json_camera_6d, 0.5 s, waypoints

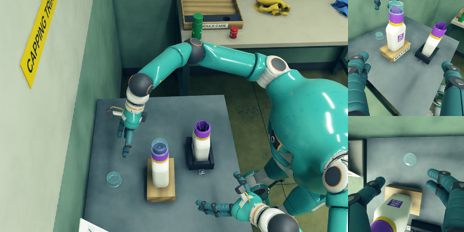R -168 91 1152, -29 79 54, -18 -60 78, 76, tips 0 -47 146, 12 46 147, -12 46 147. L 136 221 1009, -54 -22 81, 76 -53 37, 126, tips 0 75 145, 12 -74 147, -12 -74 147. Camera 1939, 1 -64 -76
{"right": {"position": [-0.168, 0.091, 1.152], "rotation": [-0.939, -0.131, -0.317, -0.180, -0.597, 0.782], "gripper": 0.076, "thumb": [0.000, -0.047, 0.146], "index": [0.012, 0.046, 0.147], "middle": [-0.012, 0.046, 0.147]}, "left": {"position": [0.136, 0.221, 1.009], "rotation": [-0.350, -0.821, -0.452, 0.765, -0.529, 0.369], "gripper": 0.126, "thumb": [0.000, 0.075, 0.145], "index": [0.012, -0.074, 0.147], "middle": [-0.012, -0.074, 0.147]}}

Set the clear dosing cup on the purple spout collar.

{"right": {"position": [-0.200, 0.172, 1.232], "rotation": [-0.634, 0.109, -0.766, -0.673, -0.566, 0.476], "gripper": 0.076, "thumb": [0.000, -0.047, 0.146], "index": [0.012, 0.047, 0.147], "middle": [-0.012, 0.047, 0.147]}, "left": {"position": [0.136, 0.221, 1.009], "rotation": [-0.350, -0.821, -0.452, 0.765, -0.528, 0.368], "gripper": 0.126, "thumb": [0.000, 0.075, 0.145], "index": [0.012, -0.074, 0.147], "middle": [-0.012, -0.074, 0.147]}}
